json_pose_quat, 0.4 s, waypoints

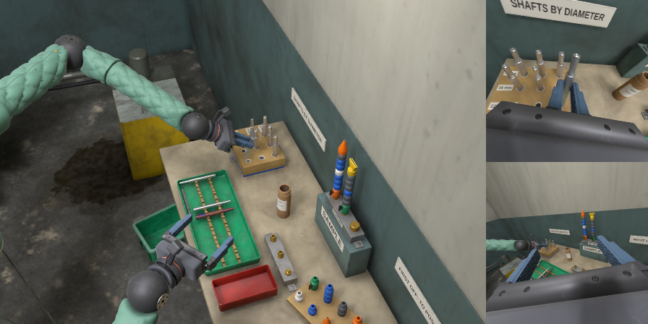R 768 -45 422, 57 82 -7, 82 -57 2, 110. L 870 551 142, 85 14 -51, 13 -99 -5, 15. Base. Camera 861 -854 1459, -1 71 -71, 100 -1 -2
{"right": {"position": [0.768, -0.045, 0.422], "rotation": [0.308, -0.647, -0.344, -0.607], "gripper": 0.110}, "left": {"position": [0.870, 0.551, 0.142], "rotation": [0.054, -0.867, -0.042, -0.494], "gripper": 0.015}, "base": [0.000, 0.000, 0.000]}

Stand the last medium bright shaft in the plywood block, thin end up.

{"right": {"position": [0.767, -0.045, 0.422], "rotation": [0.309, -0.646, -0.344, -0.608]}, "left": {"position": [0.876, 0.551, 0.144], "rotation": [0.047, -0.857, -0.038, -0.511], "gripper": 0.000}}
